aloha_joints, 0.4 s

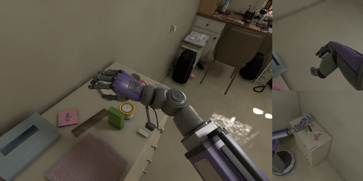R joints 70 101 13 90 -47 -96, 432 -537 242, 75 -46 -48, 53 -2 85, 46, tips 15 17 122, 21 78 123, 4 78 123, -12 78 120, -28 81 106. Torso joints 607. Camera 426 -178 602, -21 -68 -70, -97 21 9
[1.217, 1.754, 0.013, 1.573, -0.813, -1.670, 0.49, 0.015, 0.017, 0.122, 0.021, 0.078, 0.123, 0.004, 0.078, 0.123, -0.012, 0.078, 0.120, -0.028, 0.081, 0.106, 0.607]

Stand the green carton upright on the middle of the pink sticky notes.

[1.294, 1.739, 0.016, 1.466, -1.041, -1.865, 0.49, 0.015, 0.017, 0.122, 0.021, 0.078, 0.123, 0.004, 0.078, 0.123, -0.012, 0.078, 0.120, -0.028, 0.080, 0.106, 0.607]
